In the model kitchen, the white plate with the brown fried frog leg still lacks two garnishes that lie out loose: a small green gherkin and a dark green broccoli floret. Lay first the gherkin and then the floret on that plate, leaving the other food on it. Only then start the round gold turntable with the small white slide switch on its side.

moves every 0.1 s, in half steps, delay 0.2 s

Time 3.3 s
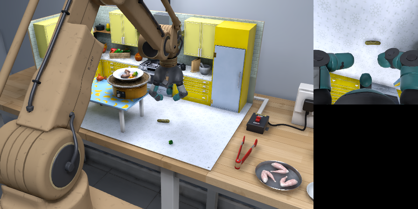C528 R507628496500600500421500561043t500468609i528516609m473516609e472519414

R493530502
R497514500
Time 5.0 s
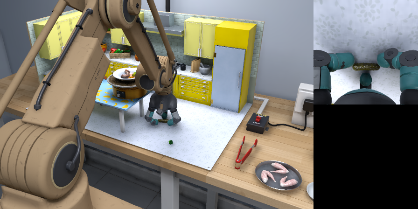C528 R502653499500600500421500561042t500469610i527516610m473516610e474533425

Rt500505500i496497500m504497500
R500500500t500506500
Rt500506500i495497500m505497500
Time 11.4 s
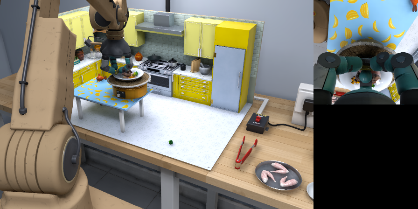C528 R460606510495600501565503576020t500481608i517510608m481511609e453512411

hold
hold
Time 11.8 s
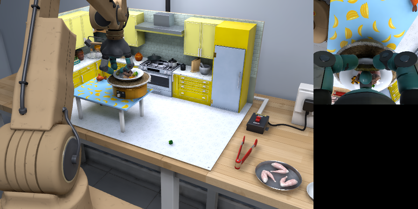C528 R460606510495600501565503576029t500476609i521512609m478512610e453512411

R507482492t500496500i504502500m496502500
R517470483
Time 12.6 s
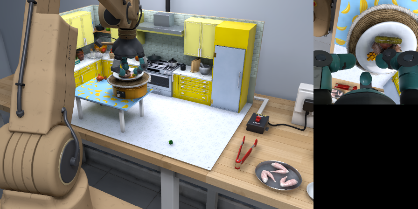C528 R474603497496600501562502578037t500472609i525514609m475514610e456506402

R573548433497494497500
R570552436498494496500
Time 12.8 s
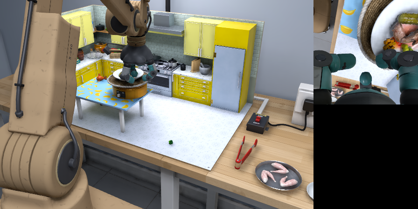C528 R482607489497600501560501580037t500472609i525514609m475514610e458505399

R566558438500494497500
R562564440498496499500
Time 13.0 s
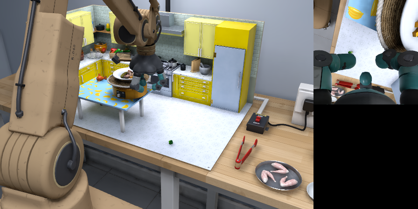C528 R490612482497600501558501581037t500472609i525514609m475514610e461504397

R557568446497496497500
R550570454498494496500
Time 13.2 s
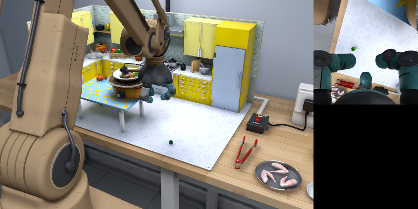C528 R497619476498600501557500582037t500472609i525514609m475514610e464505397

R537568466500494497500
R524560478
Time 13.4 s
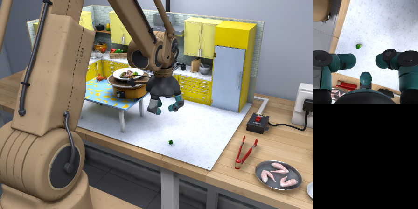C528 R503627470499600500555500583037t500472609i525514609m475514610e468507399

R513546488498498499500
R505530494
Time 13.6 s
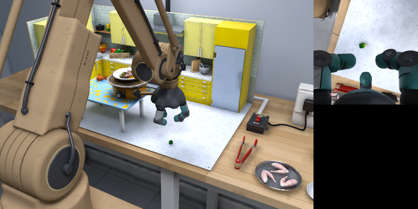C528 R506634467499600501553500584037t500472609i525514609m475514610e471509402

R501514498
R500504500
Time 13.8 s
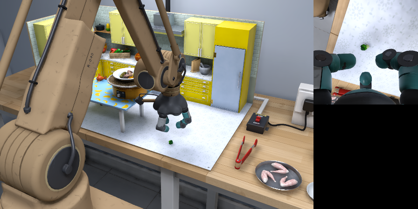C528 R507638466500600500553500585037t500472609i525514609m475514610e474512404

hold
hold
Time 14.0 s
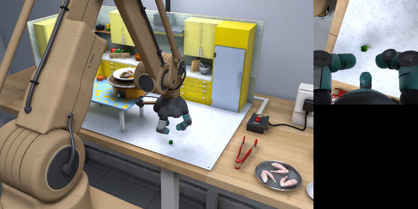C528 R508640466500600500553500585037t500472609i525514609m475514610e475513405

R501512498
R501528498
R501540498
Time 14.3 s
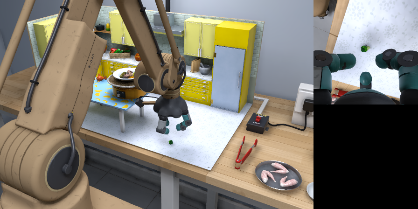C528 R508640465500600500553500585037t500472609i525514609m475514610e475513405

R500544497
R498538499
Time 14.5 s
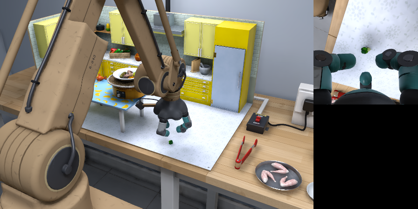C528 R508643465500600500553500585037t500472609i525514609m475514610e476515407

R500530500
R500524500
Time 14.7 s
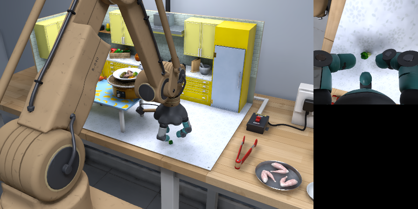C528 R508647465500600500553500585037t500472609i525514609m475514610e477518410

R500518500
R500508500
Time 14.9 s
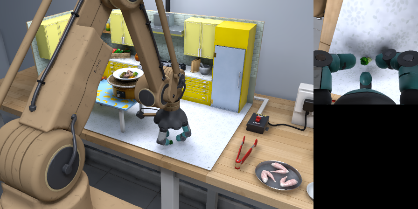C528 R508651465500600500553500585037t500472609i525514609m475514610e478520412

R500502500
hold
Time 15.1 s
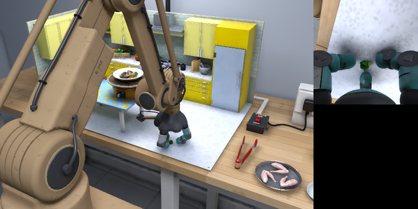C528 R508653465500600500553500585037t500472609i525514609m475514610e479522413

Rt500503501i498499501m503498500
Rt500504501i496498501m504497500
Rt500505500i496498500
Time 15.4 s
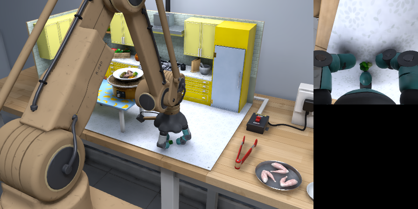C528 R508653465500600500553500585037t500472609i525514609m475514610e479522414

Rt500505500i495497500m505497500
Rt500505500i495497500m505497501
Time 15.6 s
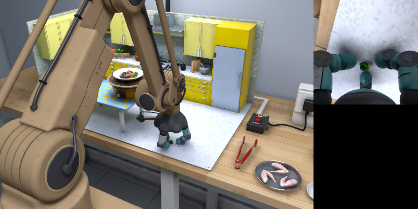C528 R508653465500600500553500585033t500474610i524514610m477513610e479522414

Rt500505500i495497501m506497502
Rt500505500i494497502m506496502
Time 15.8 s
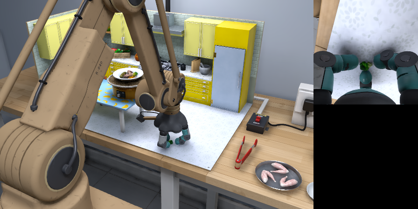C528 R508653465500600500553500585028t500477610i521512610m479512610e479522414

Rt500505500i494496501m506497500
Rt500505500m505497500
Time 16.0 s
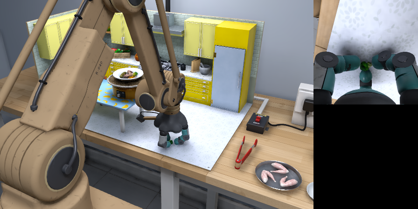C528 R508653465500600500553500585022t500480610i519511610m482510611e479522414

Rt500505500i496498499m503498499
Rt500501499i499500499m500500499
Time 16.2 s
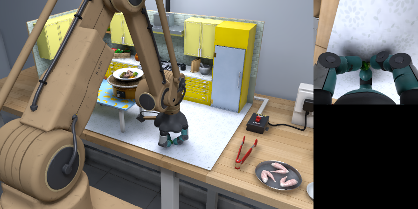C528 R508653465500600500553500585015t500482610i516509612m485509612e479522413

Rt500502497i497498497m502499497
Rt500503495i495497495m505497495
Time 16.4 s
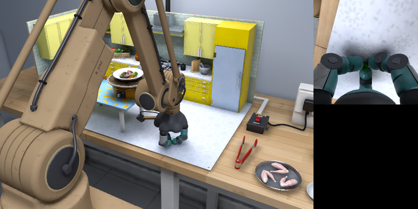C528 R508653465500600500553500585011t500484610i514508612m487508612e479522413

hold
Rt500503498i495497497
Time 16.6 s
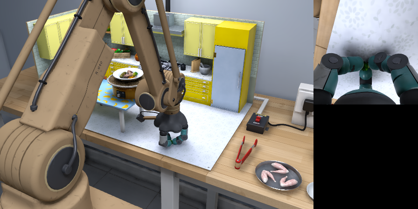C528 R508653465500600500553500585012t500484610i514508612m486508611e479522413

Rt500502499
hold
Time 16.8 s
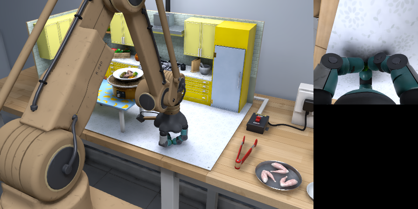C528 R508653465500600500553500585010t500486608i513508611m487508611e479522414

hold
R500488500500496500500
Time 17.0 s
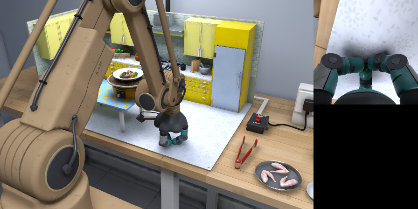C528 R508653465500600500553500585009t500486608i513507611m487508611e479522414

R500472500500494500500
R497452503500488500500
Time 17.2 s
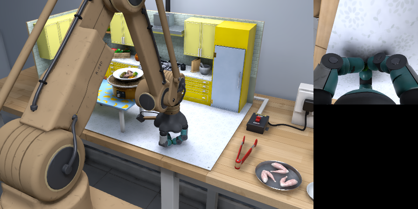C528 R508653465500600500553500585009t500486608i513507611m487508611e479522414

R495434506500482500500
R488418514500474500500
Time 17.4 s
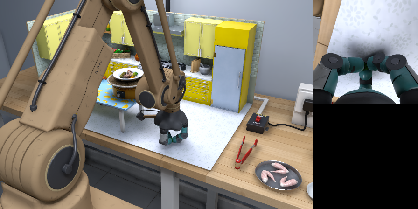C528 R508651465500600500551500586009t500486608i512507611m487507610e478520412

R485408521500468500500
R478404531500464500500
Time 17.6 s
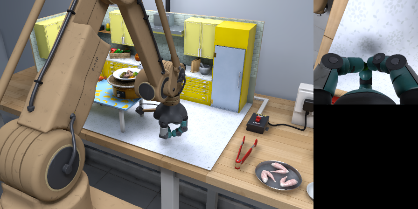C528 R507644466500600500545500589009t500486608i512507611m487507610e476516408

R475406539501464498500
R470412548501464498500
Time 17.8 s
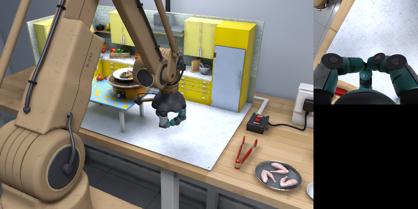C528 R506634468500600499535501594009t500486608i512507611m487507610e472511403

R467416554502462501500
R464422561502462501500
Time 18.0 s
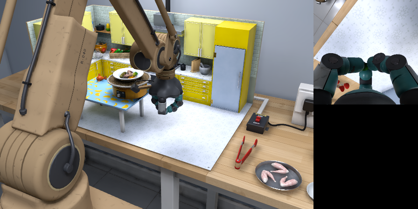C528 R503624472500600499522501598009t500486608i512507611m487507610e468507399

R460428566500464500500
R454434572500464500500
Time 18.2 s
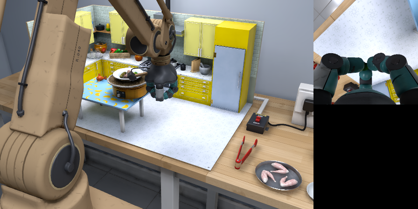C528 R500615478500600500508500600009t500486608i512507611m487507610e465505397

R452440575503462500500i496498496
R451448579503462500500
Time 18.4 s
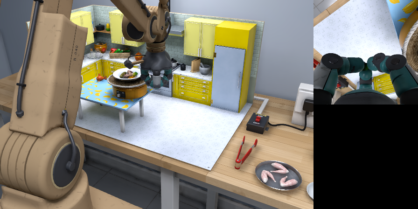C528 R496607485500600499495501600009t500486608i512507611m487507610e463505397

R448458582502464501500
R450472583500466500500
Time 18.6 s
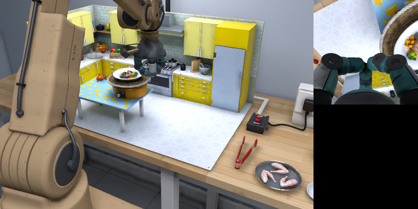C528 R491600493500600499481501598009t500486608i512507611m487507610e461505399

R451486579500466500500
R457506566502470501500
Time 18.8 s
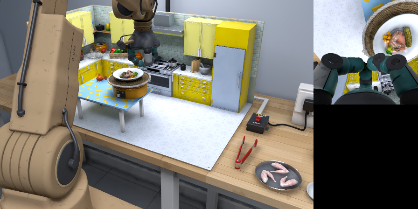C528 R485595502500600499468500595008t500486608i512507611m487507610e459508403

R468524549503476500500
R484528528503484500500
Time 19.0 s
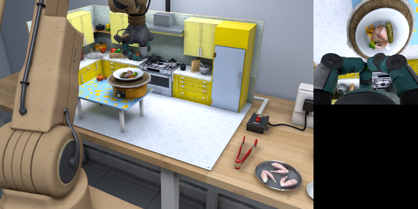C528 R480594510500600499456501590008t500486608i512507611m487507610e458511409

R492524512502490501500
R499514502
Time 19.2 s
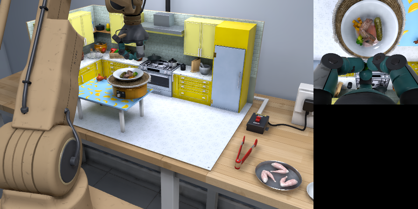C528 R477596516500600499448501585008t500486608i512507611m487507610e457515413

R498506499500498500500i495498496m504497498
R498500499
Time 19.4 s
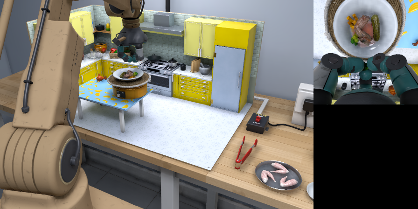C528 R476599518500600500444500583008t500486608i512507611m487507610e457516415

hold
hold
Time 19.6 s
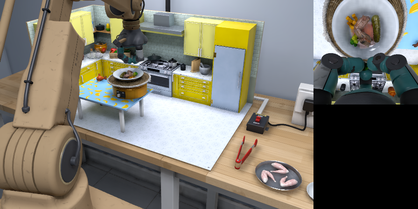C528 R476600518500600500444500583008t500486608i512507611m487507611e457516415

Rt500501500i497499497m502498498
R501506498500502500500i497499497m502498498
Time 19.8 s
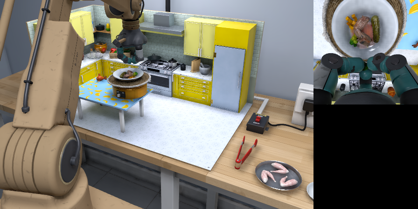C528 R475600518500600500444500583008t500485609i512507611m488507611e457516415

R503518497500506500500i497499497m502498498
R504526498500510500500i497499497m502498498
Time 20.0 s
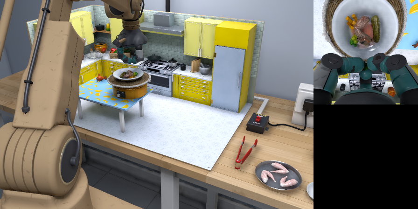C528 R475600518500600500444500583009t500485609i512507611m488507611e457516415

R504526498500510500500i496499497m502498498
R501518498500506500500t500500499i498499498m501499499
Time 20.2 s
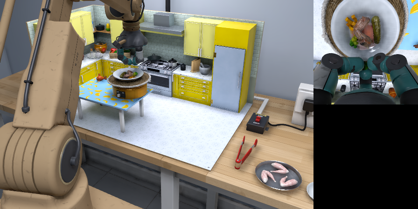C528 R476602517500600500445500584009t500485609i513507611m487507611e457517416

R501508498t500499500i499500500m501500500
Ri501500500m499500500
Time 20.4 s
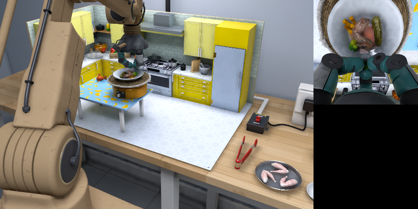C528 R476605517500600500449500586009t500485609i513507611m487507611e458518416

Rt500499500
Rt500499500i501501500m499501500
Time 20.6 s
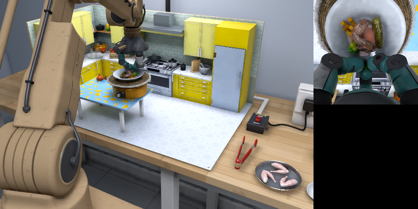C528 R476606517500600500449500586009t500485609i513507611m487507611e458518417

Rt500498500i502501501m498501500
Rt500495500i506503498m495503498
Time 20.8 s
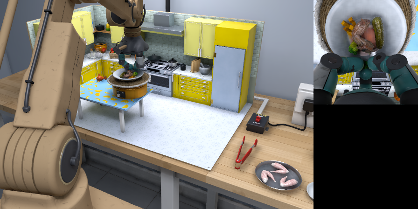C528 R476606517500600500449500586010t500484609i513508612m487508611e458518417

Rt500494500m495503498
hold
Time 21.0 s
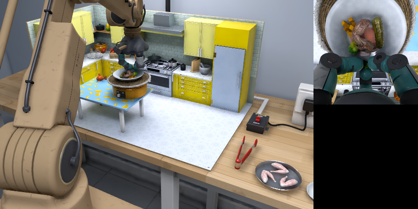C528 R476606517500600500449500586012t500484609i514508612m486508611e458518417

hold
Rm498501500
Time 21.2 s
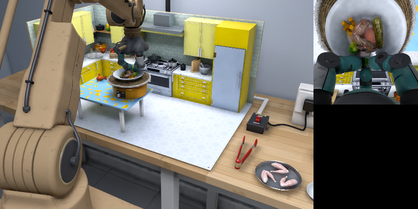C528 R476606517500600500449500586018t500480609i517510610m484509610e458518417

hold
hold
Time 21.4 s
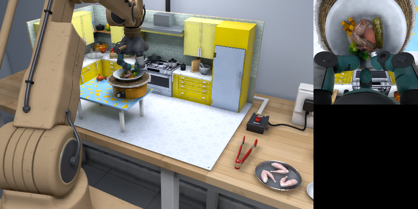C528 R476606517500600500449500586023t500478609i519511610m481511609e458518417

hold
R495480493
R490462484503500500500t500498500i502501500m498501500
R474458457505498497500t500495500i505503500m495503500
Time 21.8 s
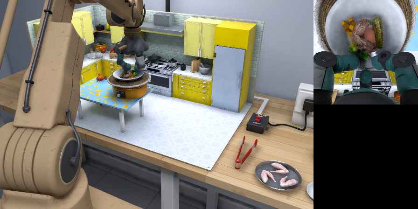C528 R476606517500600500449500586024t500478609i519511610m481511609e458518417

R459464431510498495500t500491500i508505500m492504500
R449480415510498495500t500489501i510506501m490505501
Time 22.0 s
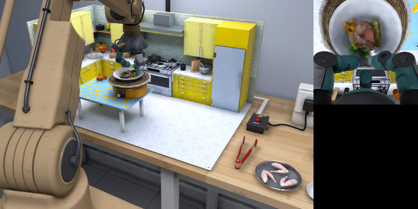C528 R475602516500600501449500586025t500477609i519511610m480511609e457515414

R446496409510498495500t500488504i511506504m490506504
R446512409510496495500t500488506i511506506m489506506
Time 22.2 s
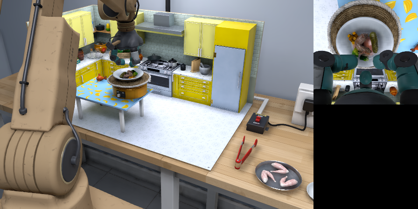C528 R471598509502600504448498586032t500473609i522513609m477513609e454509406

R443522409510496495500t500490507i510506507m489506508
R445530411510496495500t500489507i511506507m489506507
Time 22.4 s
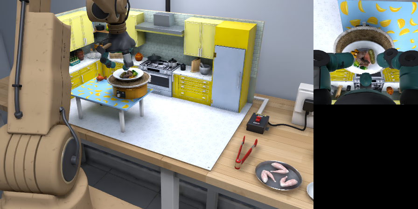C528 R465598499504600508448495585045t500466610i528516610m472516610e452503397

R448538413510498495500t500488505i511506505m489506505
R451548421510498495500t500488503i511507503m489506503
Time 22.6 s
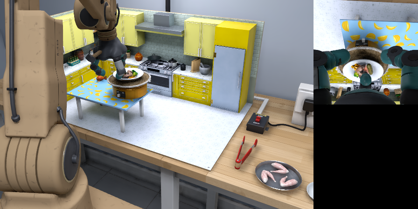C528 R459600489506599512446493584059t500460615i534520615m466520615e449499389

R456556431508496497500t500488501i511506501m489506501
R468558451505496497500t500488500i511506500m489506500
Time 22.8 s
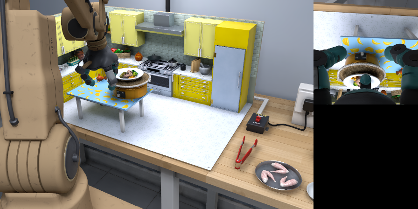C528 R453604480508598516445491583073t500453619i540523619m460523619e447497382

R481556470505498497500t500488500i511506500m489507500
R492544491t500488500i511507500m489507500
